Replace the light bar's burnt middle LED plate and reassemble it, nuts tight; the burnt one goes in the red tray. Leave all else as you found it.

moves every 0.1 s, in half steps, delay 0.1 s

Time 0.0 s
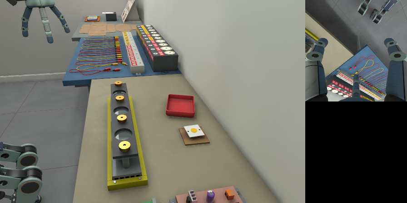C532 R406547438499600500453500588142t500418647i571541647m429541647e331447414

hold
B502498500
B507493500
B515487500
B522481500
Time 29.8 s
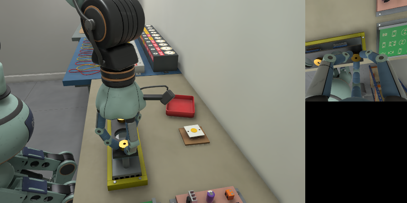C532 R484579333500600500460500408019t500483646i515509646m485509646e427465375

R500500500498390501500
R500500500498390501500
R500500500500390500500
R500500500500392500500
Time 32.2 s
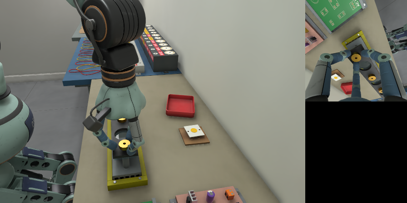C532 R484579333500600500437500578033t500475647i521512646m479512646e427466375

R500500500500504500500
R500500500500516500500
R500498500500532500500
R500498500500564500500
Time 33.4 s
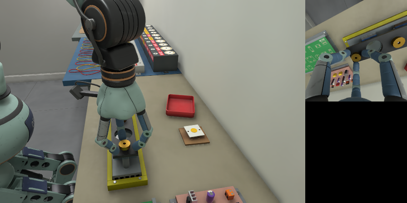C532 R484579333500600501581500559033t500475647i521512646m479513646e427466375

R500500500500610500500
R500500500500610500500
R500500500502608499500
R500500500502608499500
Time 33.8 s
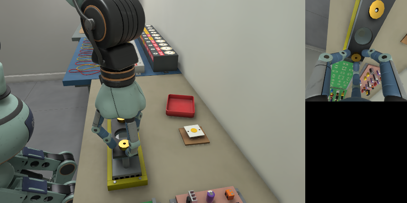C532 R484579333500600500598500480033t500475647i521512646m479513646e427465375

R500500500500610500500
R500500500500612500500
R500500500502610499500t500505500i497498500m504497500
R500500500502610499500
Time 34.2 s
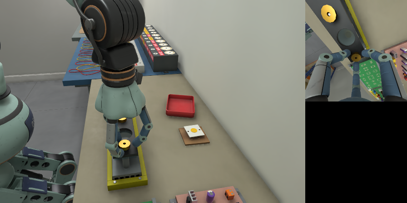C532 R484579333500600500551500414033t500475647i521512646m479513646e427465375

R500500500500602500500t500505500
R500500500500564500500t500505500i497498500m504498500
R500500500499516498500t500505500i497498500m504498500
R500500500500460500500t500500499i497498501m504498500
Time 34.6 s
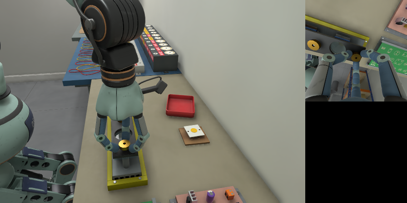C532 R484579333500600500495500400023t500481647i517510646m483510647e426465375

R500500500498418501500t500499500i499499501m500500499
R500502500498402501500t500506498i496497498m506497497
R500500500500396500500t500511496i491495494m511495494
R500500500500398500500t500513494i487492492m515492492
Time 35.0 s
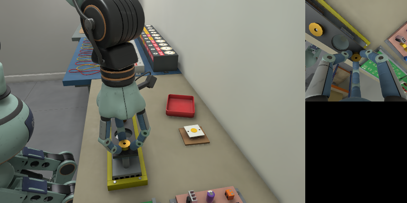C532 R484579333500600500552500414021t500482647i516509647m484509646e426465375

R502500499500398500500t500512495m514492493
R502500499498400501500
R502500499498398501500t500511495
R500498500500396500500i488493494
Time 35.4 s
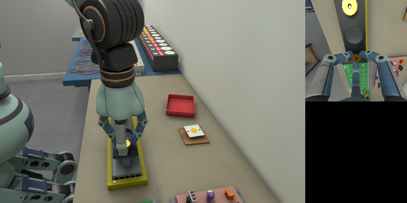C532 R484579333500600500594500465019t500483647i515509646m485508646e427465375

R500500500500398500500
R500500500500396500500
R501500502498398501500
R501500502498400501500
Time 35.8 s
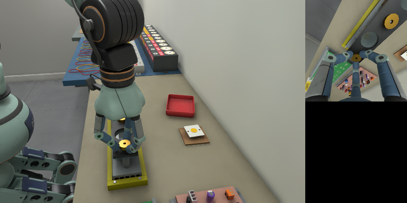C532 R484579333500600501587499550019t500483646i515509646m485508646e427466375

R501500502500398500500
R501500502500396500500
R501500502498398501500
R501500502498398501500
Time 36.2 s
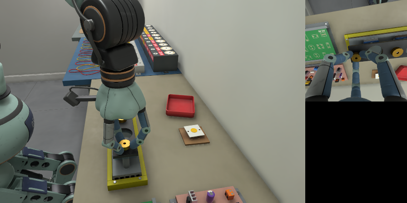C532 R484579333500600500527500596019t500483647i515509646m484508646e427466375

R501500502501398502500
R500500500501398502500
R498500501498404501500
R499500503498440501500
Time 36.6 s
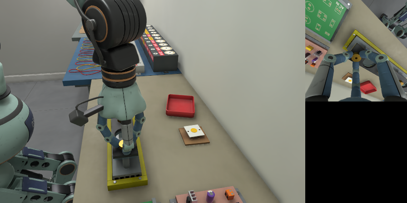C532 R484579333499600500453499588019t500483646i515509646m485508646e427466375

hold
R500500500502498499500
hold
hold
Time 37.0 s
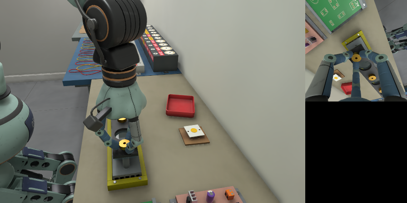C532 R484579333500600500438500578019t500483646i516508646m485508646e427466375

R498496501t500513494i486493492m515492492
R498494501t500514493i484492491m517491490
hold
R500498500
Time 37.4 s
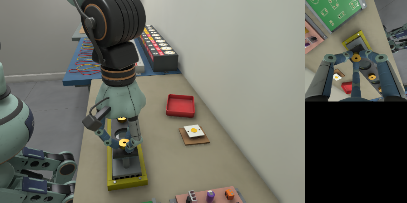C532 R484579333500600500438500579019t500483646i515508646m485509646e426465375

Rm517490490
hold
hold
R500490500500512500500
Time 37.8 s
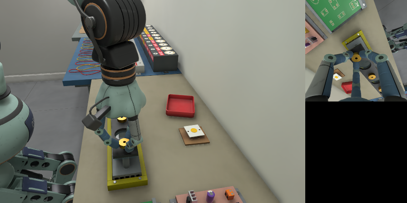C532 R484578333500600500438500579018t500483646i515508646m485509646e426465375

R498482501500524500500
R496476500500530500500
R491474500500530500500
R472484498500520500500
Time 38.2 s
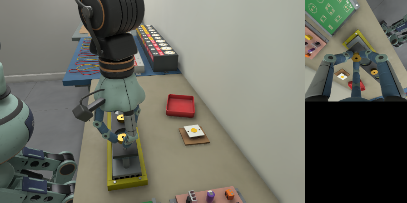C532 R483574333500600500456500590018t500483646i515508646m485509646e424463376

R452498498500510500500i483493491m517489490
R428516496
R419534495
R424554496
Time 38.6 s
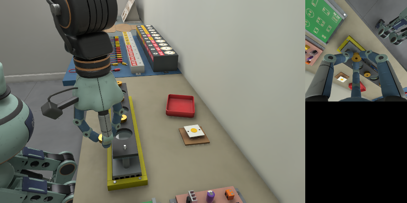C532 R469577333500600500460500592019t500483646i515509646m485508646e418459377

R441568499
R463572499
R481568498
R495554498
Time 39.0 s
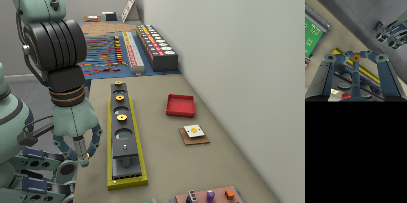C532 R460592332500600501460499592019t500483646i515509646m485508646e421462373

R497548499
R498538501
R501528502
R501518502
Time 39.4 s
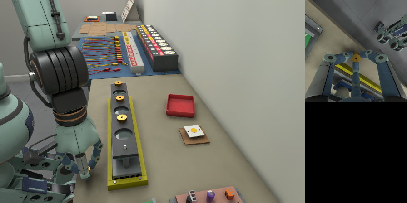C532 R459600332500600501460499592019t500483646i515509646m485508646e426467370

R500512500
hold
hold
Rt500507497i491496496m509495496
Rt500501500i499500500m501500500
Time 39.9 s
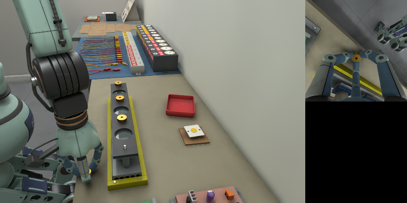C532 R459602332500600500460500591018t500483646i515509646m485508646e427467369

Rt500498500i502501500m498501500
Rt500496500i503502500m496502500
Rt500492500i506504500m493504500
Rt500491500i508504500m492504500
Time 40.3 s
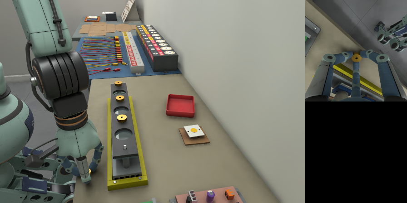C532 R459602332500600500460500591024t500481646i517510646m483510646e427467369

Rt500491501i508504501m492504501
Rt500493501i507503501m494504501
Rt500495501i506503501
Rt500501500i498499500m502499500
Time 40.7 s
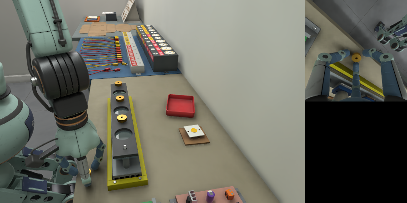C532 R459602332500600500460500591040t500472646i525514646m476513646e427467369

Rt500509497i488493496m510494496
Rt500514495i481489492m517490493
Rt500513495m515491493
R504496498t500494503i501501501m493504504
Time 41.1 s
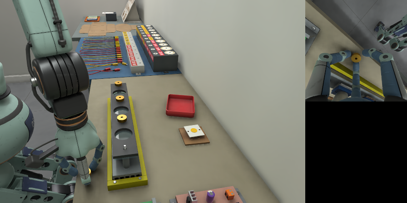C532 R459602332500600500460499591023t500482643i522512645m487507642e427467369

R506486499t500489505i502502502m487508507
R504470500t500488505m486509506
R500470500t500496501m495503502
Rm499500500
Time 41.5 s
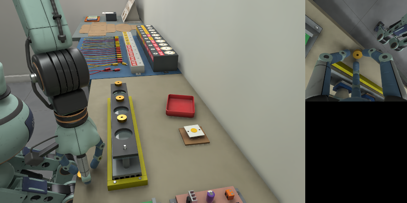C532 R460598332500600500460500592039t500472648i523513647m476514647e424465371

Rt500502499m501499499
hold
R500494500t500503499i496498498m505498498
R500486500t500507497i490494496m510494496
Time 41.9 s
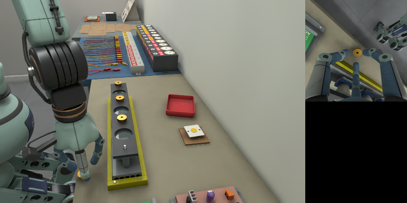C532 R459597332500600500460500591037t500474647i523513647m477513647e424465371

R500470500t500503499i495497498m504498499
R501450502500504500500t500507498i491495497m508495497
R508434512500522500500t500497502i505503502m495503502
R518422527500550500500m495503502
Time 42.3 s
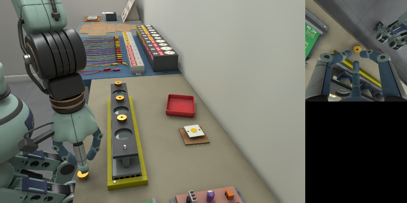C532 R460588333500600500463500593021t500480645i515509644m485509644e419460376

R534424544500576500500
R548438563500594500500
R556460575503604501500
R559482580502610499500
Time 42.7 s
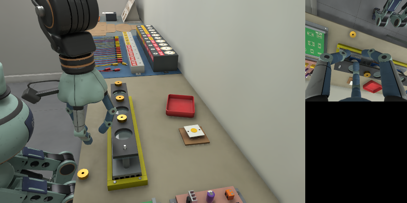C532 R468574344500600499522501598033t500475647i521512646m479512646e414456385

R552498570502610499500
R541502553504608498500
R527500536504610498500
R514500518502608499500
